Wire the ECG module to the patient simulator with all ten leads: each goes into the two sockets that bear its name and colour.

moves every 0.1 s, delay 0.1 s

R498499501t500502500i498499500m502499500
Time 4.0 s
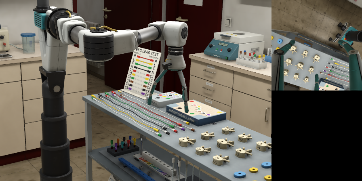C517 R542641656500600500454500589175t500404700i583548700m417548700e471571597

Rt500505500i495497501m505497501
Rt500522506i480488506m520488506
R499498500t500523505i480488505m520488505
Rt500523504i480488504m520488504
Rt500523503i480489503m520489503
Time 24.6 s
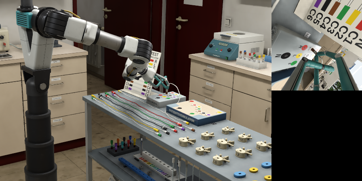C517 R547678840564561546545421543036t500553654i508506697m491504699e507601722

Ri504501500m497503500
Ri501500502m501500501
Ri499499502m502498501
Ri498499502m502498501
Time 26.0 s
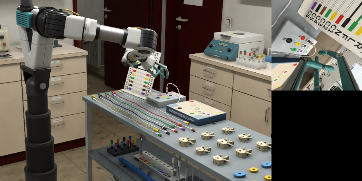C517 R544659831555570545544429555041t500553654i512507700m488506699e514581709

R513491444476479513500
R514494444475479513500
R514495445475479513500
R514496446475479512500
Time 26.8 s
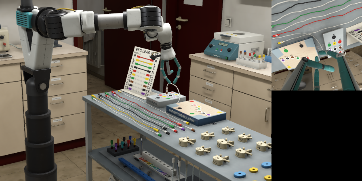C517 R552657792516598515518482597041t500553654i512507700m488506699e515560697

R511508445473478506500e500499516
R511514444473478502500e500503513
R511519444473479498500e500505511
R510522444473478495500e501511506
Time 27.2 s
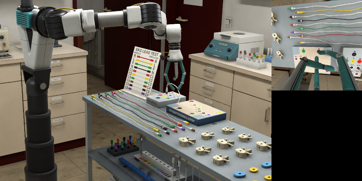C517 R556660771507599487491514599041t500553654i512507700m488506699e515558700

R509524444474478494500e502520499
R509527443474478493500
R509530445475479493500
R509534453480483494500
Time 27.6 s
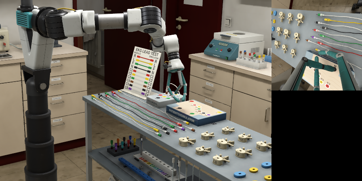C517 R562670746523588457466548581041t500553654i512507700m488506699e515564700

R508536464487488496500e500544486
R507534476493494498500
R505530483
R503518492
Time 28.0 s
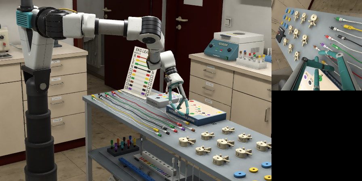C517 R566682733532579448458561567041t500553654i512507700m488506699e515576697

R500509498
R499502500
hold
hold
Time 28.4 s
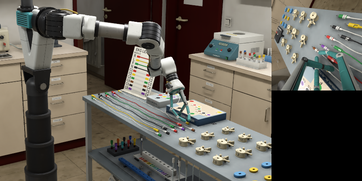C517 R567686731533579448458562566041t500553654i512507700m488506699e515578697

hold
R500503497
R502507494e498511493
R504512490500499499500e498517492
R506514488e497517490
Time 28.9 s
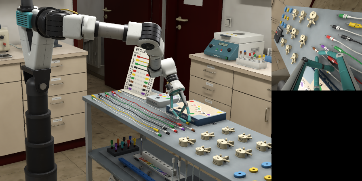C517 R567687731533579448458562566041t500553654i512507700m488506699e515579697

R505514490e497512493
R503511492e499509499
R502509496
R501508497
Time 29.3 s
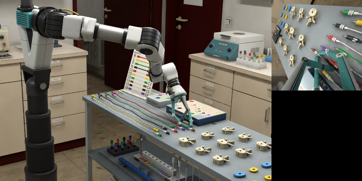C517 R569693727534578448458562566041t500553654i512507700m488506699e514584695

R500505498
hold
Rm500503501
Ri501504502m500504502
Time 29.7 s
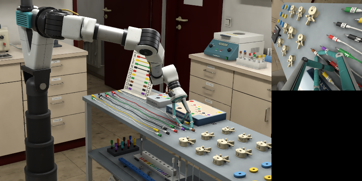C517 R570694727534578448458562566039t500553654i511505699m489505699e514585695

Ri501506502m500506502
Ri487496496m513496496
Ri484494494m516494494
Ri488495495m512495495
Ri490499497m510499497
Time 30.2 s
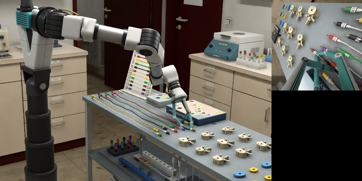C517 R570695726534578448458562566033t500553654i507502698m493502698e514585695

Ri490501497m510501497
hold
Ri490500497m510500497
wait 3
R495486505503501502500
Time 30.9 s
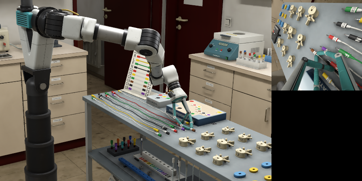C517 R570695726534578448458562566033t500553654i507503698m493502698e514585695

R491471512506503503500
R489453519510506505500
R489443524514508506500
R497442523519511508500e500472477
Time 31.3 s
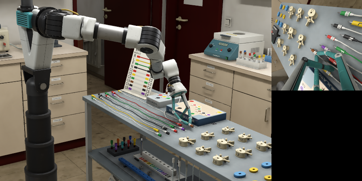C517 R567685731528584453458554573033t500553654i507503698m493503698e514578689

R505446520524513509500e498475472
R511452517527515509500e497480472
R514457515528515509500e494486470
R515459514529515509500e494491472
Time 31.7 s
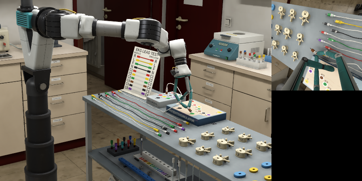C517 R568667740513596477467527591033t500553654i507503698m493503698e513570679

R515462514529515508500e494493474
R514466514529515507500
R514470514530515506500
R514476515530515504500
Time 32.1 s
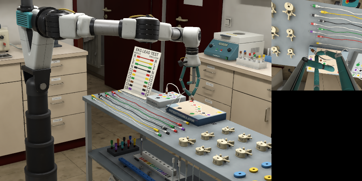C517 R573655747502599510484490598033t500553654i507503698m493503698e511568669

R514482515530515503500
R513488516530515501500
R513492517530515499500
R512498518530515498500
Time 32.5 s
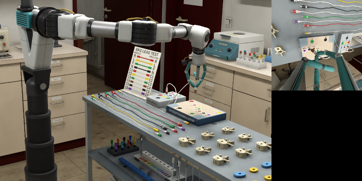C517 R579649755504589545503455589033t500553654i507503698m493503698e507571659

R511502518530515497500
R511512517528514497500
R509521515524512497500
R505531510516508498500e499518502
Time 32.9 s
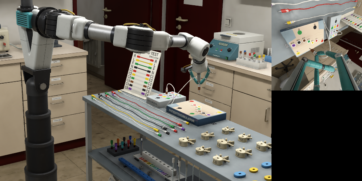C517 R584650763517568571515427567033t500553654i507503698m493503698e504577653

R502536505509505498500
R499538502
R497538501
R497533501
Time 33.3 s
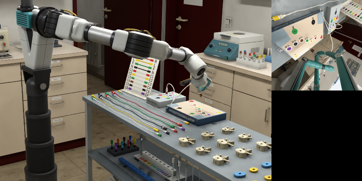C517 R586662765522560577517420557033t500553654i507503698m493503698e504583656

R497528501
R497518501
R498509500
hold
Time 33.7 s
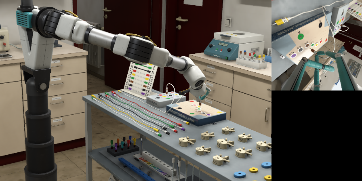C517 R586672765523560577517420557033t500553654i507503698m493503698e504587658

hold
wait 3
R497498501
hold
R497497501
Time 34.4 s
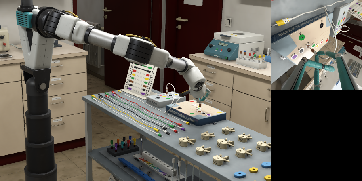C517 R586673765523560577517420557033t500553654i507503698m493503698e505587658

hold
hold
hold
R497501500500500501500
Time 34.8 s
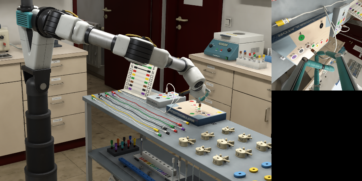C517 R586672765523560577517420557033t500553654i507503698m493503698e504587658

R497504499501500501500
R497506499
R498506499501500501500
R498504500
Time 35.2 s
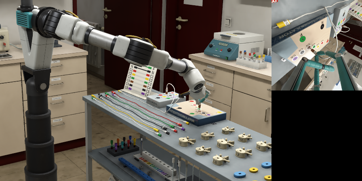C517 R586674765522559577518420557033t500553654i507503698m493503698e504588658

R498504500
R498504500
R498503500
hold
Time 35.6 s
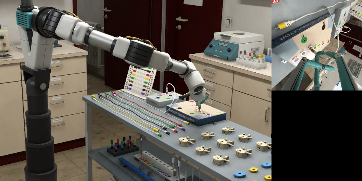C517 R586676765521559578519419556033t500553654i507504698m493504698e504590659

hold
hold
R498503500e501502504
R498506499
R497509498
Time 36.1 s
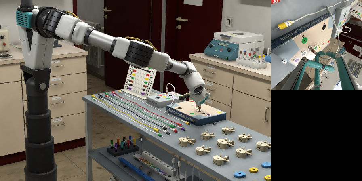C517 R586677765522559578519419556034t500553654i507505698m493506698e505590660

R497511498
R497512498
R497514498
R496515498
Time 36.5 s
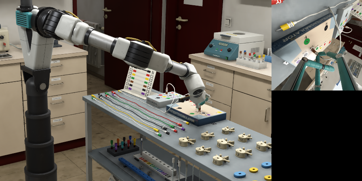C517 R586679764522558578518419555038t500553654i507509698m493510699e504592660

R496515498
R496514497i490489496m509489496
R497511498
R497510498i492491497
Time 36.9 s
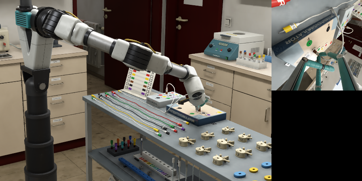C517 R586681763522558579518418555041t500553654i507512699m494512699e504594660

R497508498i492492497m509490496
R497504500
R498498503
R498492505
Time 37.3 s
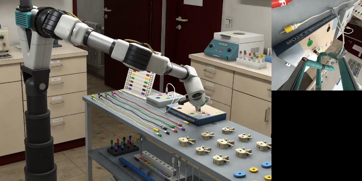C517 R586681763522558578518419555042t500553654i508513699m494513699e504593660

R499489506
R498491505i492496498m509495497
Ri493499498m508499497
Rm507502498
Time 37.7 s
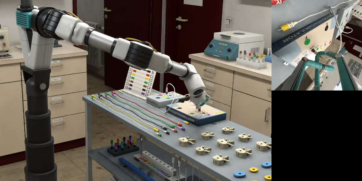C517 R586679765521559578519419556033t500553654i507505698m494504698e504592660

Ri494500498m507503498
Ri494499499
Ri505503500m493504500
Ri508505500m493503499
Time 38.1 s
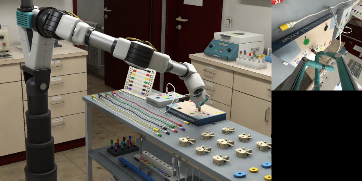C517 R586679765521559578519419556032t500553654i507504698m495504697e504591660

Ri506505499m493503499
Ri503502500m496502500
Ri499499501m499500502
Rm501499503
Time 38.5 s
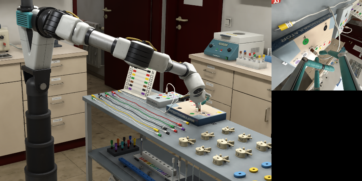C517 R586678765521559578519419556044t500553654i513509698m487508697e504591660

Ri498498501
hold
hold
hold
R497483497499501500500
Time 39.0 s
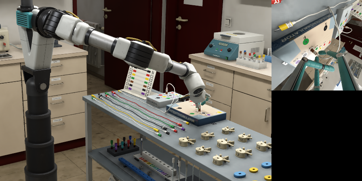C517 R586679765521559578519419556041t500553654i511507699m488507699e504591660

R495467493498503500500e499476485
R492447491496506501500e496461476
R486441492495509504500e494458475
R480452503494511507500
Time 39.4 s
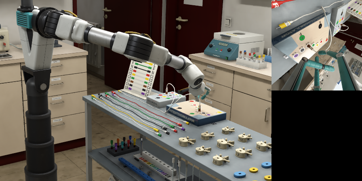C517 R584664762525563574523422558041t500553654i511507699m488507699e503579652

R476471515493513509500
R473485524493514510500e502496503
R471490531493517511500
R464493539492521513500
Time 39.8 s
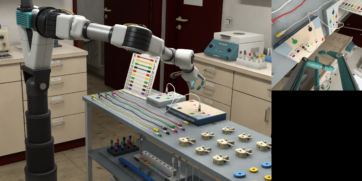C517 R576657768528572563542431559041t500553654i511507699m488507699e503575652

R459494547490524515500
R457495551489526517500
R457495552489527518500
R457496552489527518500e521494565
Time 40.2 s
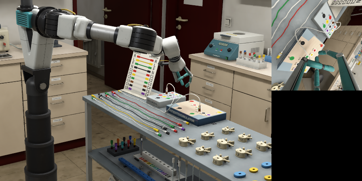C517 R562657783529585545571450550041t500553654i511507699m488507699e510576667

R456496552488527518500
R457496551488526518500
R458496551488526518500
R458497550488526518500
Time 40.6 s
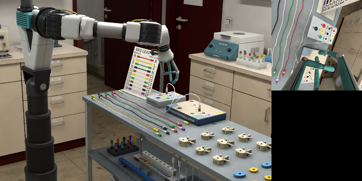C517 R547657800520595524592474528041t500553654i511507699m488507699e515574694

R458498551489526519500e496496582
R457499551490526519500e490496578
R457501551492527519500
R456505550496527519500
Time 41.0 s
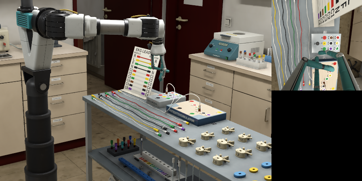C517 R531657818502600508600499498041t500553654i511507699m488507699e512573722

R456510549500527519500
R458514547505527519500
R458517545508527518500e489524520
R458518544510527518500e492524512
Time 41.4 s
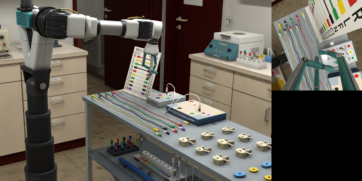C517 R516661833483598511593519470041t500553654i511507699m488507699e508578734

R458519544511527517500e493525508
R457520545511527517500
R456520545511527517500
R455522545512527517500
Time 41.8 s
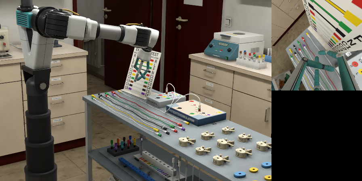C517 R499669852469589533569545443041t500553654i511507699m488507699e504589739

R458526542511524515500
R467531535508518512500e485532508
R477534526505511507500e484526513
R485532517e485520513
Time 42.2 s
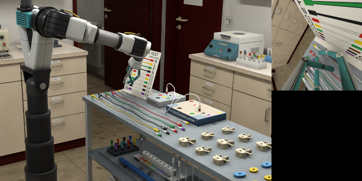C517 R487679867466580549546560434040t500553654i511507699m488507699e499600742

R491525510e488515510
R495515505e492509506
R497506502e496504503
hold
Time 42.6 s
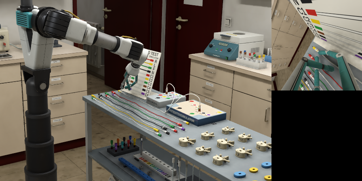C517 R485686869466579551544561434040t500553654i511507699m488507699e496604744

R498500500
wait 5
R499499499
hold
hold
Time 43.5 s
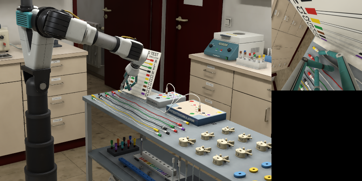C517 R485686869466579551544561434040t500553654i511507699m488507699e496604744

R499499500
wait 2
R497503503
R494508506
R492513510
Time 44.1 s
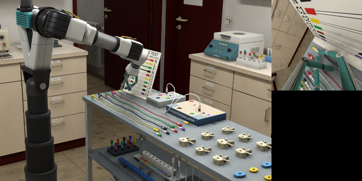C517 R485686870466579551544561434040t500553654i511507699m488507699e496604745

R491514512501500500500
R492513511
R494511508
R495510505500501500500
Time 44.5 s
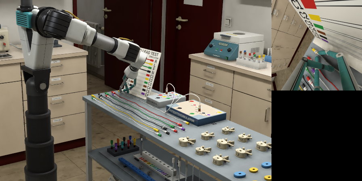C517 R482691873466579551544562435040t500553654i511507699m488507699e491607749

R496508503
R497505502
Ri501501501
Ri502503502m499503502
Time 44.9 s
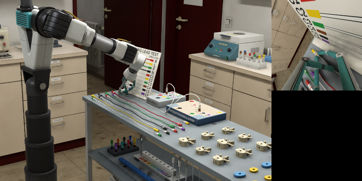C517 R481694875466578552544562435038t500553654i510505699m489505699e489609751

R498502500i503505503m499505503
Ri504506503m499507503
Ri505507503m498508503
Ri485493494m516494494
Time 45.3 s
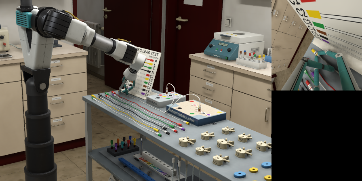C517 R481694875466578552544562435039t500553654i510506700m490505700e489609751

hold
Ri487494495m512495495
Ri489500497m510501497
Ri489501497
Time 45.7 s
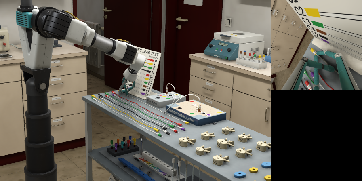C517 R481695875466579552544562435032t500553654i508501698m493501698e489609751

Rm509502498
hold
hold
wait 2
R501487492498497498500
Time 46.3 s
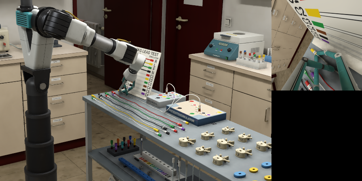C517 R481695875466579552544562435033t500553654i507502698m493502698e489609751

R503472485495495496500
R509453477492491493500e523464491
R512443472489488490500e523453495
R518444471487484485500
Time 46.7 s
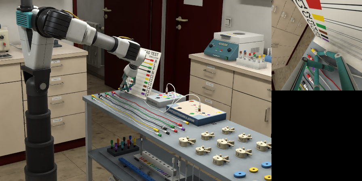C517 R483685869467583544552555434033t500553654i507504698m493504699e496599748

R522450473485481481500
R524456476484479478500
R524459479484479477500
R524462479485479476500
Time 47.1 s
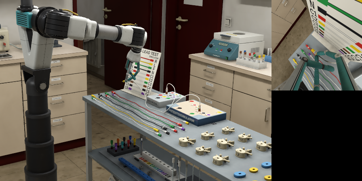C517 R491670859478594526573534440033t500553654i507504698m493504699e498586750

R525463479485479476500e493462517
R526465479485478476500e493465513
R527467479486479476500e495466510
R532472480488479475500
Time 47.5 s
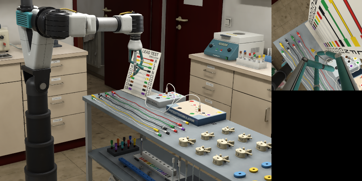C517 R504656849506600504592496462033t500553654i507504698m493504699e497570755

R539476482490479474500
R548486485493479473500
R555493488497479473500
R560498490499479473500e513496480
